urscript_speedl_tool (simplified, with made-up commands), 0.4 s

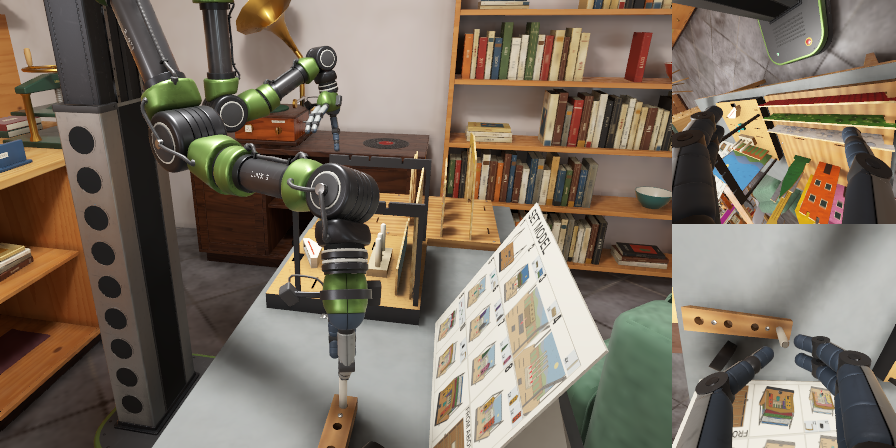R 11 442 583, -1 99 15, -5 -15 99, 22, tips 0 -20 146, 12 19 147, -12 19 147. L -35 329 1501, -12 83 -55, 51 52 68, 126, tips 0 75 146, 12 -74 147, -12 -75 147. Base. Camera 529, 0 38 93, 100 0 0

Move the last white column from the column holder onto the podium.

right: speedl(in_tool([0.001, -0.001, 0.018, 0.00, 0.00, 0.00]), a=5)
right: rq_move(211)
right: set_thumb([0.000, 0.000, 0.000])
right: set_index([0.000, 0.000, 0.000])
right: set_middle([0.000, 0.000, 0.000])
left: speedl(in_tool([0.000, 0.000, 0.000, 0.00, 0.00, 0.00]), a=5)
left: rq_move(0)
left: set_thumb([0.000, 0.000, 0.000])
left: set_index([0.000, 0.000, 0.000])
left: set_middle([0.000, 0.000, 0.000])
set_base([0.000, 0.000, 0.000])
